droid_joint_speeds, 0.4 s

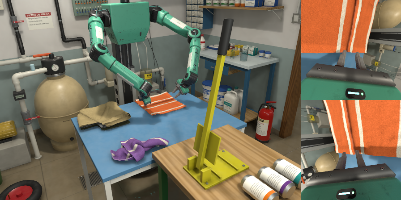R joints 66 19 -112 61 -57 74 -54, 502 -104 877, -62 25 -75, 77 -1 -64, 30. L joints 66 24 -113 62 122 -75 -59, 503 156 875, -62 -24 -75, -77 0 64, 30. Torso joints 866. Base. Camera 1905 -784 1586, -81 42 -41, 48 88 -5

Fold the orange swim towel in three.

[0.28, 0.01, -0.12, 0.27, -0.34, -0.25, 0.25, 0.70, 0.30, 0.02, -0.17, 0.30, -0.31, 0.32, 0.24, 0.67, -0.001, 0.000, 0.000, 0.000]
